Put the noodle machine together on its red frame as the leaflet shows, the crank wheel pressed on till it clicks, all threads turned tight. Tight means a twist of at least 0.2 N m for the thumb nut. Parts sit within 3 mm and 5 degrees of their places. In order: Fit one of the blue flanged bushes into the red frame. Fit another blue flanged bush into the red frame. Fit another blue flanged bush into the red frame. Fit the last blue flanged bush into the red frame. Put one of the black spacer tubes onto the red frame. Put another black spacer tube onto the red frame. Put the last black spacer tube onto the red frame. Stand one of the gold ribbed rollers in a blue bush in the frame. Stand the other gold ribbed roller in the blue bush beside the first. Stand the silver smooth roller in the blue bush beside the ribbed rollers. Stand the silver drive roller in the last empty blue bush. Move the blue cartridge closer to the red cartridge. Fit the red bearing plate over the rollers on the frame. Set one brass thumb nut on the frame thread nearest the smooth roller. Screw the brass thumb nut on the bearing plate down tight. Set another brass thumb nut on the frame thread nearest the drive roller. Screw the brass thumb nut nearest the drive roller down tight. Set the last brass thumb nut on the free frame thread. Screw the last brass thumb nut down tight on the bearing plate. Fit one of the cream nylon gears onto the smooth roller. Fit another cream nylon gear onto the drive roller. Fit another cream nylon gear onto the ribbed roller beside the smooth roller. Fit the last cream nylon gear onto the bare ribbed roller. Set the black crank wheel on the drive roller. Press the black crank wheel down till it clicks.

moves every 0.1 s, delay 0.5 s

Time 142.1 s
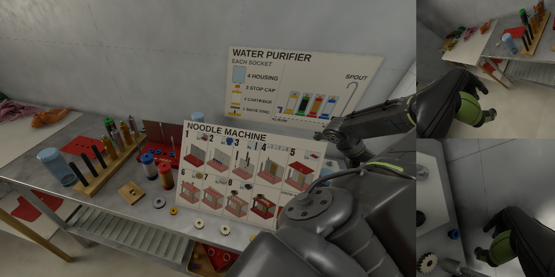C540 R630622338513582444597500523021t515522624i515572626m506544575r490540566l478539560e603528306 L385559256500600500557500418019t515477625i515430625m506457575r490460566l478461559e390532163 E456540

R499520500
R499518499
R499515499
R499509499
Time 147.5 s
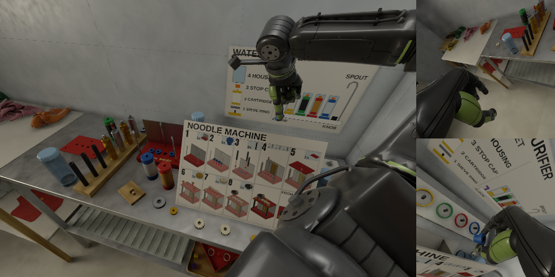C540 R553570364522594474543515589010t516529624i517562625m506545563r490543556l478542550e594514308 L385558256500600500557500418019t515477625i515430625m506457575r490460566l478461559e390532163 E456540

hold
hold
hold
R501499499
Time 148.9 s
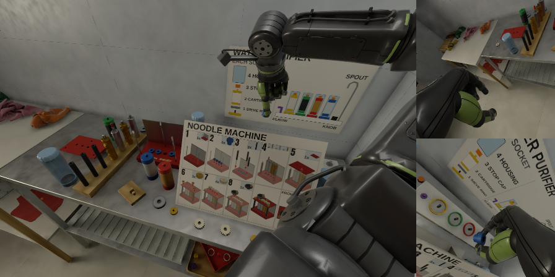C540 R546569367520595478533515593010t517529624i517562625m506545563r490543556l478542550e593516312 L385559256500600500557500418019t515477625i515430625m506457575r490460566l478461559e390532162 E456540

R492504499502489498500e505525511
R489504499502489498500e504529514
R488503499502489499500e500531516
R487503499502489499500e499536517
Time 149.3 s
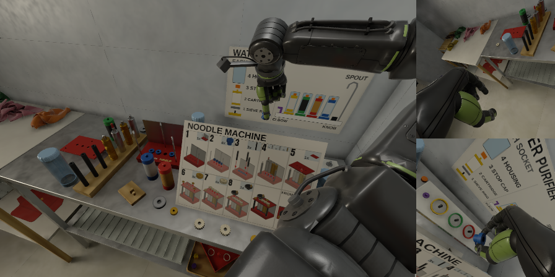C540 R546571366524595482525512596010t517529624i517562625m506545563r490543556l478542550e595519313 L385559256500600500557500418019t515477625i515430625m506457575r490460566l478461559e390532162 E456540

R487501499502489498500e496536518
R486500499502488498500e493533517
R486499499502488499500e493528514
R485498498502488499500t502521494i502480492e491523513
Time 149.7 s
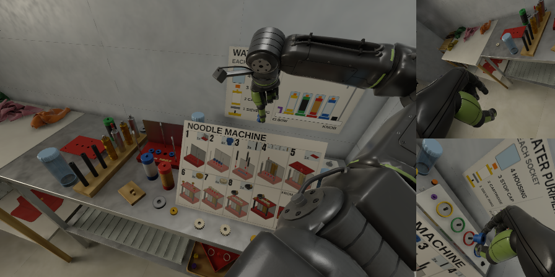C540 R542574367529595489509509599010t517529624i517562625m506545563r490543556l478542550e597530317 L385559256500600500557500418019t515477625i515430625m506457575r490460566l478461559e390532162 E456540

R483497498502488499500e491517511
R482496498502487499500
R480494498502485500500
R478492498503483500500e491507508
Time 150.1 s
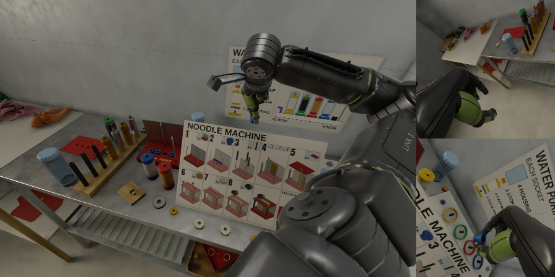C540 R536574367532595497492506600010t518529624i517562625m506545563r490543556l478542550e595544324 L385559256500600500557500418019t515477625i515430625m506457575r490460566l478461559e390532162 E456540

R476491497503482500500e492501507 Le501498499
R474489496503481500500e491497507 Le501500499
R471485495503478500500e489498508
R468480494504476501500t501521493e488495509 Le500501500
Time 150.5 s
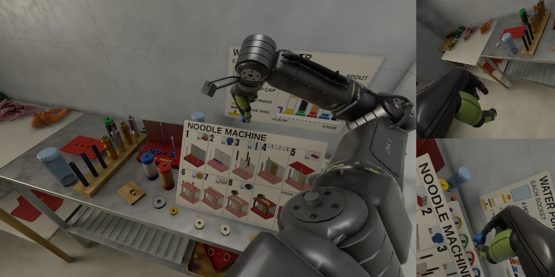C540 R529573367533594506473503596010t517528625i517562625m506545563r490543556l478542550e591553330 L385559256500600500557500418019t515477625i515430625m506457575r490460566l478461559e390532162 E456540

R470479494503478501500e489493507
R472478493503478501500e489492506
R472476491503478502500e490489505
R473474490503479502500e492488505
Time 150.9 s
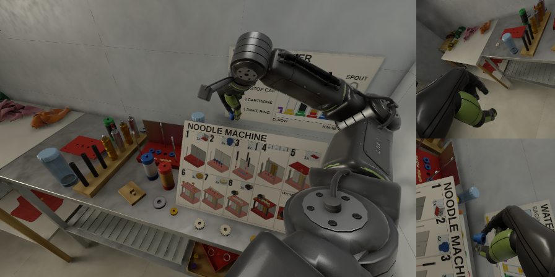C540 R519570366530594517450500587010t517528625i517562625m506545563r490543556l478542550e587555333 L385559256500600500557500418019t515477625i515430625m506457575r490460566l478461559e390532162 E456540

R475473489503480502500e490487505
R476473488503480502500e492487504
R478473488503482502500e492485503
R481472487502483503500e492485502
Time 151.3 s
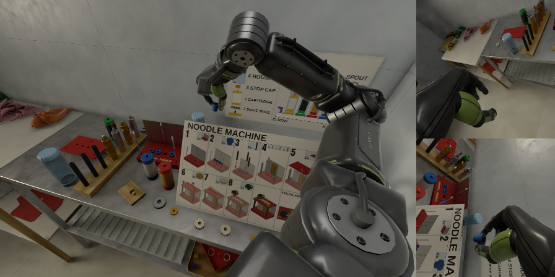C540 R505561364521593531423496564010t517529625i517562625m506545563r490543556l478542550e582552337 L385559256500600500557500418019t515477625i515430625m506457575r490460566l478461559e390532162 E456540

R483472487502485503500e493485501
R485474487502486502500e494484500
R487475487502488502500e496484499
R490477488501490502500e496486499
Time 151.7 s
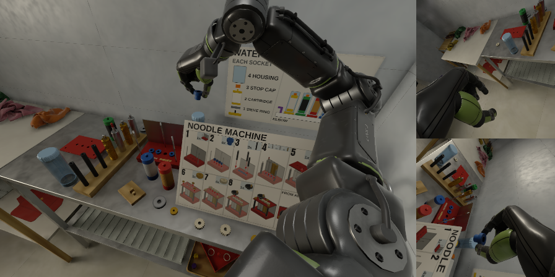C540 R494550360508592539408492538010t517529625i517562625m506545563r490543556l478542550e578546339 L385559256500600500557500418019t515477625i515430625m506457575r490460566l478461559e390532162 E456540

R492480489501491502500e495488499
R493483490501493502500e497489498
R495486492501494502500e498491498
R497488493501496502500e499493498
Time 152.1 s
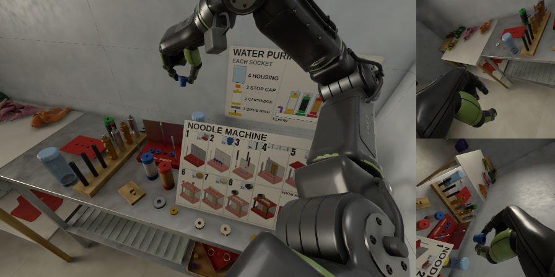C540 R486539355496590542402488517010t517529625i517562625m506545563r490543556l478542550e574539340 L385559256500600500557500418019t515477625i515430625m506457575r490460566l478461559e390532162 E456540

R499491495500497501500e499495499
R500495497e499497499
R500498498
hold
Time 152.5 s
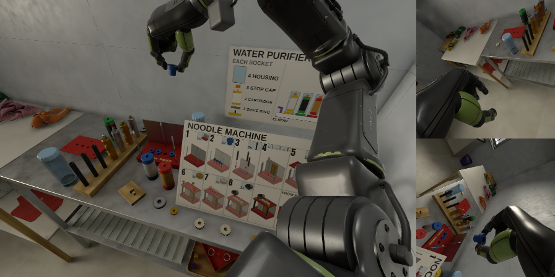C540 R482531351488590543401485505010t517529625i517562625m506545563r490543556l478542550e572533339 L385559256500600500557500418019t515477625i515430625m506457575r490460566l478461559e390532162 E456540

hold
hold
hold
hold
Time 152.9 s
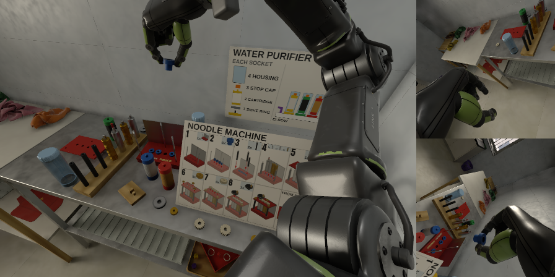C540 R481528350486589542401484501010t517529625i517562625m506545563r490543556l478542550e572531338 L385559256500600500557500418019t515477625i515430625m506457575r490460566l478461559e390532162 E456540

hold
R502499499
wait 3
B501502497
B505506489
B512512476
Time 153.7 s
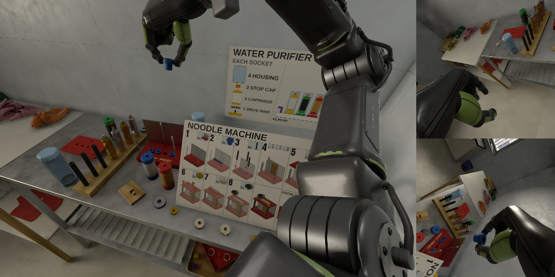C540 R481528350486589542401484501010t517529625i517562625m506545563r490543556l478542550e572531338 L385559256500600500557500418019t515477625i515430625m506457575r490460566l478461559e390532162 E456540

B518518463
B524525451
B528529442
B532533435
B536535429
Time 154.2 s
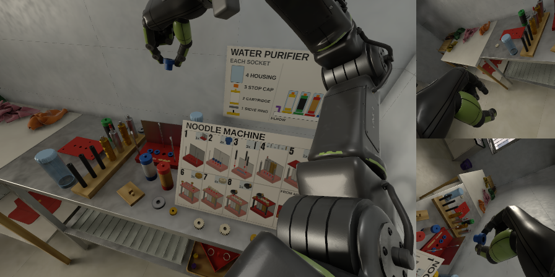C540 R481528350485589542401484501010t517529625i517562625m506545563r490543556l478542550e571531339 L385558256499600500557500418019t515477625i515430625m506457575r490460566l478461559e391532161 E456540

B538537425
B538537423
B538537423
B537535427
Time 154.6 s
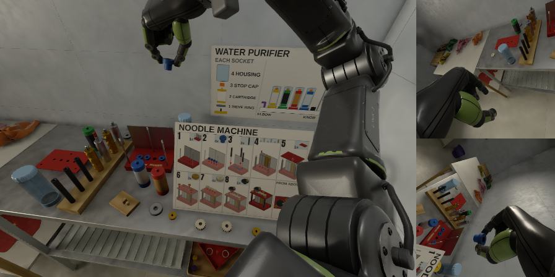C540 R481528350486589543401484501010t517529625i517562625m506545563r490543556l478542550e571531340 L385559256500600500557500418019t515477625i515430625m506457575r490460566l478461559e394532160 E456540

B534533432
B530530439
B525526448
B520521458
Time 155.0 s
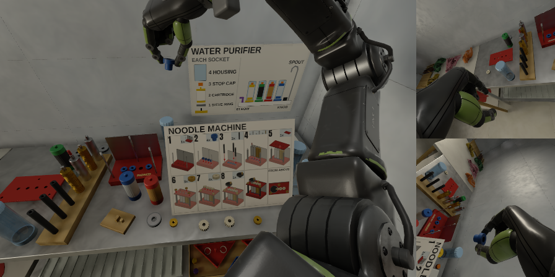C540 R481528350486589542401484501010t517529625i517562625m506545563r490543556l478542550e572531341 L385559256500600500557500418019t515477625i515430625m506457575r490460566l478461559e395532160 E456540

B514515470
B508509483
B503504493
B500507490
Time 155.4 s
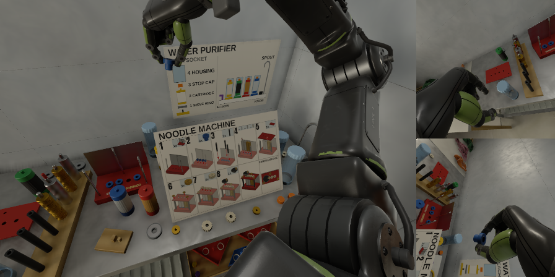C540 R481528350486589542401484501010t517529625i517562625m506545563r490543556l478542550e573531340 L386559256500600500557500418019t515477625i515430625m506457575r490460566l478461559e395532160 E456540

B500515479
R499498498501500500500 B502525465
B504534453
Rt500521493 B505541443
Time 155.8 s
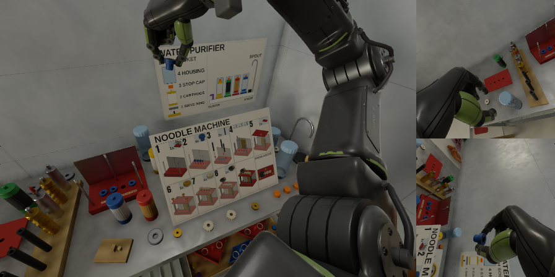C540 R482528350486589542401484501010t517529625i517562625m506545563r490543556l478542550e574531338 L386559255500600500557500418019t515477625i515430625m506457575r490460566l478461559e392532162 E456540

B506547435
R500500499 B507551429
B508553425
Rt504521493 B508553423
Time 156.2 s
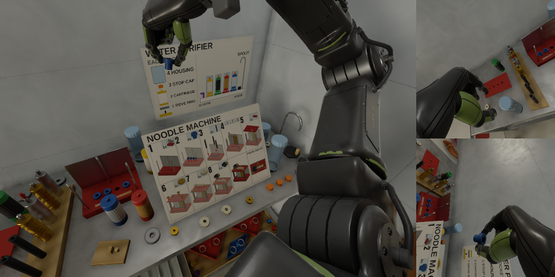C540 R481528349485589543401483501010t517529625i517562625m506545563r490543556l478542550e570531340 L385558255499600500557500418019t515477625i515430625m506457575r490460566l478461559e391532160 E456540

B507553424
B507552427
B506547434
B505542441
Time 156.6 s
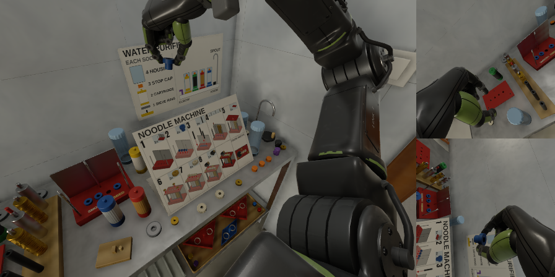C540 R481528350486589543401484501010t514529624i517562625m506545563r490543556l478542550e571531342 L385559256500600500557500418019t515477625i515430625m506457575r490460566l478461559e394532161 E456540

B504535450
B503528461
B502519473
B501510486
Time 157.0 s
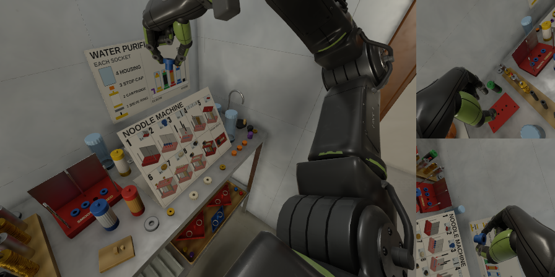C540 R481528350486589543401484501010t515529624i517562625m506545563r490543556l478542550e572531342 L385559256500600500557500418019t515477625i515430625m506457575r490460566l478461559e394532162 E456540

hold
hold
hold
hold
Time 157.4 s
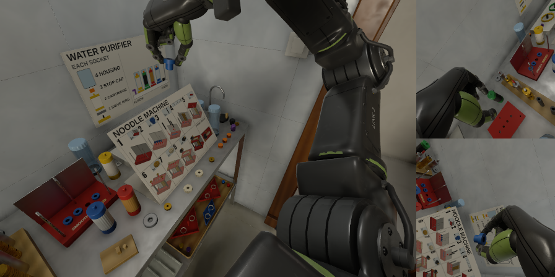C540 R481528350486589543401484501010t515529624i517562625m506545563r490543556l478542550e573531340 L386559256500600500557500418019t515477625i515430625m506457575r490460566l478461559e393531163 E456540

Rt504521493
hold
hold
hold
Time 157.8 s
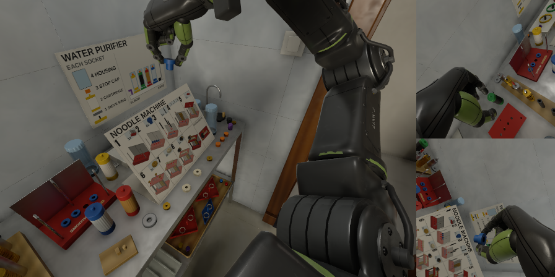C540 R481528350486589543401484501010t515529624i517562625m506545563r490543556l478542550e572531338 L386558256500600500557500418019t515477625i515430625m506457575r490460566l478461559e390531162 E456540

hold
E510501
E534503
E567505
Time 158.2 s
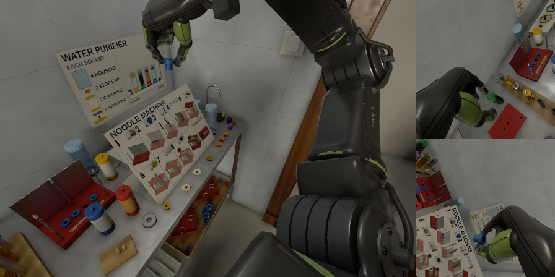C540 R481528350486589543401484501010t516529624i517562625m506545563r490543556l478542550e572531338 L385559256500600500557500418019t515477625i515430625m506457575r490460566l478461559e391532162 E456540

E599508
E620509
E626510
E614509
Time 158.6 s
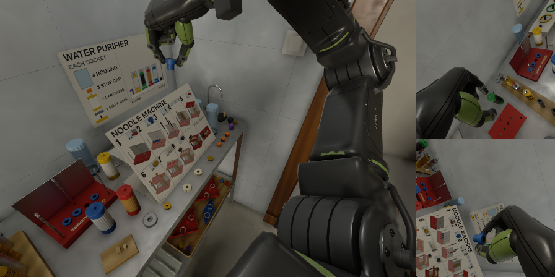C540 R483528350487589543401484503010t517529624i517562625m506545563r490543556l478542550e574531337 L386559258500600500555500416019t515477625i515430625m506457575r490460566l478461559e389532165 E457540

E587507
hold
hold
hold
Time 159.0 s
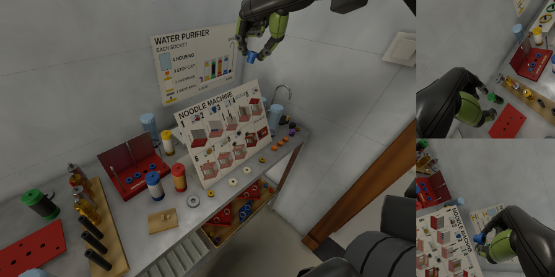C542 R533527348505589545411484542010t517529624i517562625m506545563r490543556l478542550e611530299 L407558302500600500517500401019t515477625i515430625m506457575r490460566l478461559e373531215 E480542

hold
hold
hold
hold
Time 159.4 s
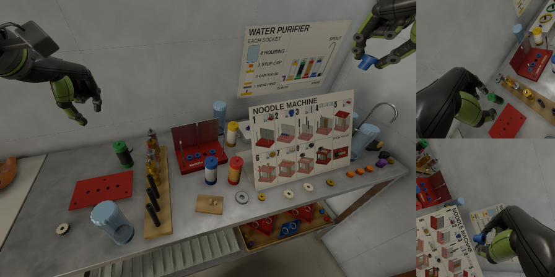C544 R572527329520589540431484571010t517529624i517562625m506545563r490543556l478542550e629530257 L438557331500600500481500402019t515477625i515430625m506457575r490460566l478461559e376530262 E501543

R497482500500500499500
R492469503500500498500
R479476511500500497500
R466495519500500497500
R461514523500499497500e483486523
R463527523501499498500e486493520
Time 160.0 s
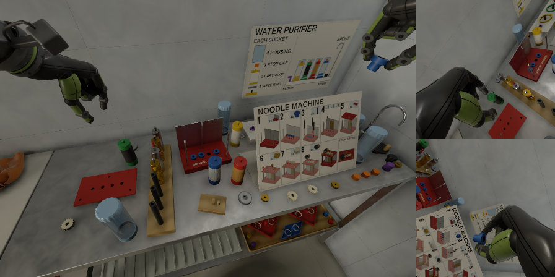C544 R574527328521589540432484572010t517529624i517562625m506545563r490543556l478542550e629530255 L440557332500600500480500402019t515477625i515430625m506457575r490460566l478461559e376530264 E502543

R465532521501500498500
R465533520501500498500
R465533520501499497500
R464533520500499497500
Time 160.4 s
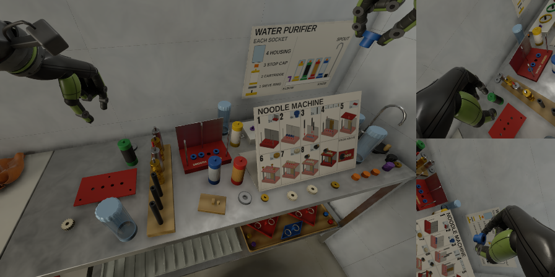C544 R566519333524589540431486572010t517529624i517562625m506545563r490543556l478542550e622521263 L440557332500600500480500402019t515477625i515430625m506457575r490460566l478461559e376530264 E502543

R464533521
R465532521500500498500e474499527
R465533521501499497500e471500527
R466532520501499497500e469503527
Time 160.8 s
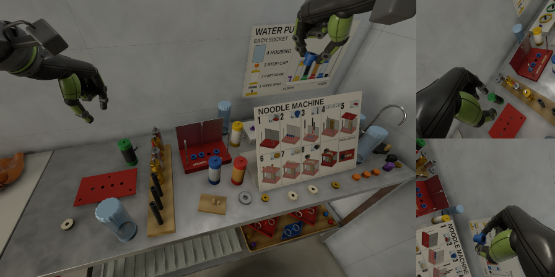C544 R550531343527587540431489571010t517529624i517562625m506545563r490543556l478542550e615518273 L440557332500600500480500402019t515477625i515430625m506457575r490460566l478461559e376530263 E502543

R465533520e467507527
R465532521501500498500
R466533521501500497500
R467534520
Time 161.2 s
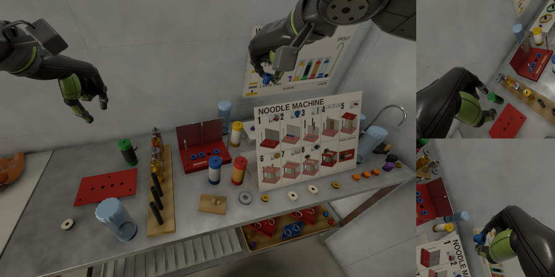C544 R535546353531586540430492571010t517529624i517562625m506545563r490543556l478542550e605518285 L440557332500600500480500402019t515477625i515430625m506457575r490460566l478461559e376530263 E502544

R470538518500499498500
R475541515500499498500e469520518
R482545511501499497500e474520514
R487546507501499498500e479522512
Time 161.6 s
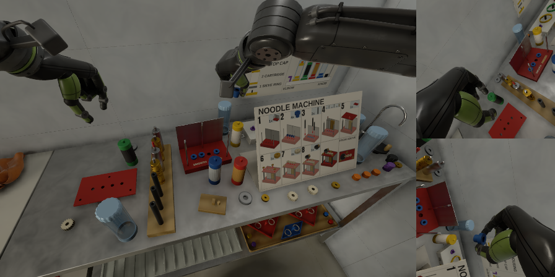C544 R519560362534585541429495570010t517529624i517562625m506545563r490543556l478542550e591520296 L440557332500600500480500402019t515477625i515430625m506457575r490460566l478461559e376530263 E502543

R493542503
R498533501500500499500
R501519499
R501505498
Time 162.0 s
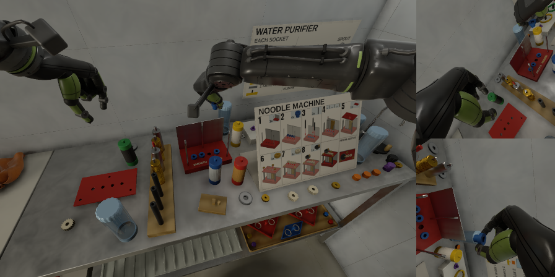C544 R506577371538583540429498570010t517529624i517562625m506545563r490543556l478542550e576528305 L440557332500600500480500402019t515477625i515430625m506457575r490460566l478461559e377530263 E502544

hold
hold
hold
hold
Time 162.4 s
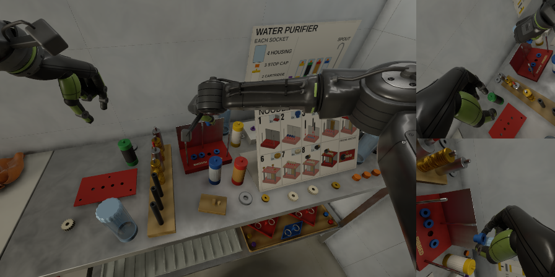C544 R503595373540582541428500570010t517529624i517562625m506545563r490543556l478542550e570537309 L440557331500600500480500402019t515477625i515430625m506457575r490460566l478461559e377530263 E502543

R502499500
hold
R502498499
hold
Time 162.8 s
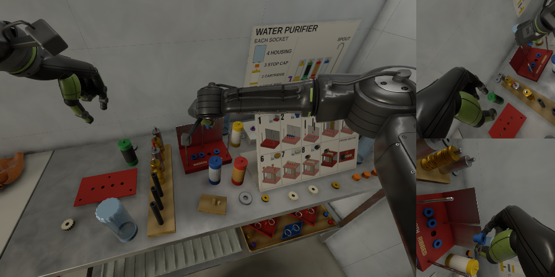C544 R502597373540582541428500570010t517529624i517562625m506545563r490543556l478542550e570538310 L440557332500600500480500402019t515477625i515430625m506457575r490460566l478461559e377530263 E502543

hold
R501499499
R501506499
R502518499
R502528499
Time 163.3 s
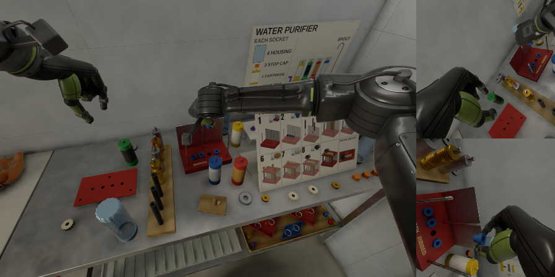C544 R503597373540582541428500570010t517529624i517562625m506545563r490543556l478542550e570538309 L440557332500600500480500402019t515477625i515430625m506457575r490460566l478461559e377530263 E502543

R502531500e497517503
R502532500e495517503
R502531499e495520503
R501531498e496519502
R501531499
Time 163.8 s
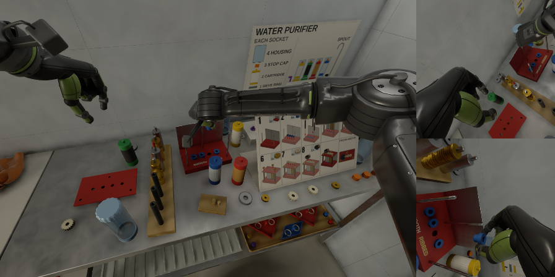C544 R503600373540582541428500570010t517529624i517562625m506545563r490543556l478542550e570540310 L440557332500600500480500402019t515477625i515430625m506457575r490460566l478461559e377530263 E502543

R501531499t501521493
R501529499
R501521498
R501509498
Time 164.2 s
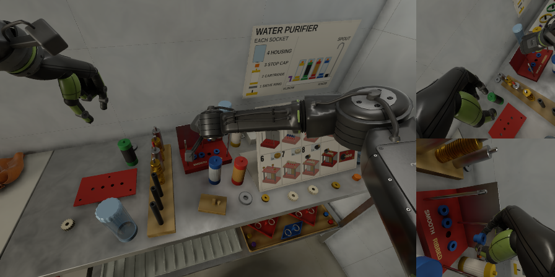C544 R503614374540582541428500570010t517529624i517562625m506545563r490543556l478542550e569547311 L440557332500600500480500402019t515477625i515430625m506457575r490460566l478461559e377530263 E502543

R501501499
R501499499
hold
R501499499
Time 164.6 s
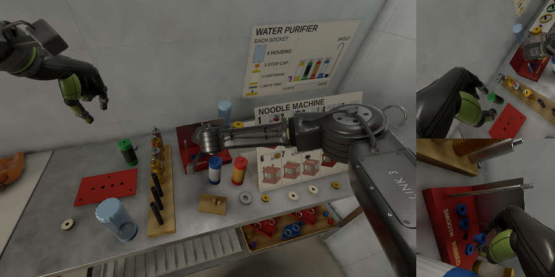C544 R504628374540582541428500570010t516529624i517562625m506545563r490543556l478542550e567556312 L440557332500600500480500402019t515477625i515430625m506457575r490460566l478461559e377530263 E502543

R500501499
R500502499
R500503499
R501503499
R501503499t503521493
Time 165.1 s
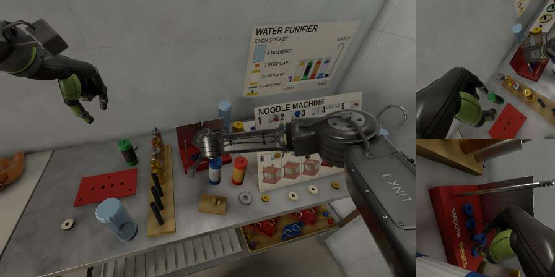C544 R504631374540582541428500570010t515529624i517562625m506545563r490543556l478542550e567558312 L440557331500600500480500402019t515477625i515430625m506457575r490460566l478461559e377530263 E502543

R501503499
R501504499
R501503499
hold
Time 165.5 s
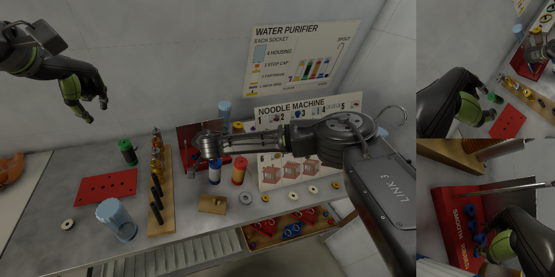C544 R503632374540582541428500570010t515529624i517562625m506545563r490543556l478542550e566559312 L440557332500600500480500402019t515477625i515430625m506457575r490460566l478461559e377530263 E502543

hold
hold
R501500499
R501502499
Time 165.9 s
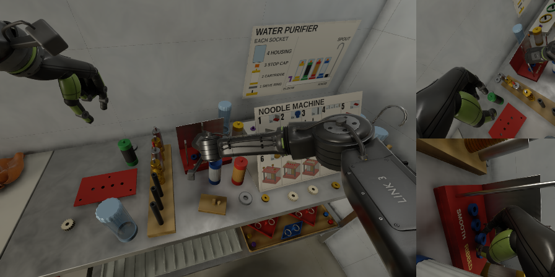C544 R503634374540582541428500570010t515529624i517562625m506545563r490543556l478542550e566561311 L440557332500600500480500402019t515477625i515430625m506457575r490460566l478461559e377530263 E502543

R501502499t504521493
R501502499
hold
R501503499
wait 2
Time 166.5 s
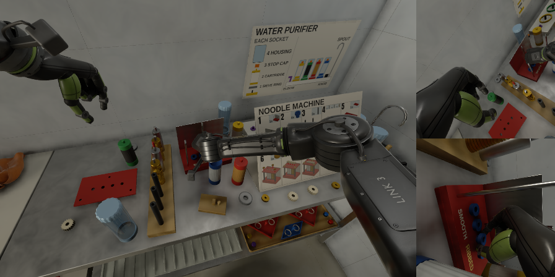C544 R503635374540582541428500570010t515529624i517562625m506545563r490543556l478542550e566561312 L440557332500600500480500402019t515477625i515430625m506457575r490460566l478461559e377530263 E502543

Rt503516496i501485495
Rt501505499i500495499
Rt500499500i500501500
Rt501497500i501503500
Rt501495500i501505500
Rt501495500i500508500m500498503r500498504l500498504
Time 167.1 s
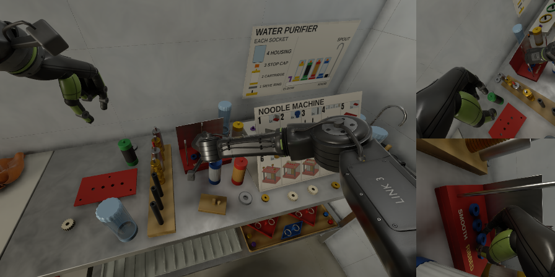C544 R503635374540582541428500570010t515528624i516562625m506545563r490543556l478542550e565562312 L440557332500600500480500402019t515477625i515430625m506457575r490460566l478461559e377530263 E502543

Ri500509501m500499503r500499503l500499503
Ri499509501m500498508r500498507l501498505
Rt502498500i500508501m500499507r500500504
Ri499507501m500500506r500500504l500500502
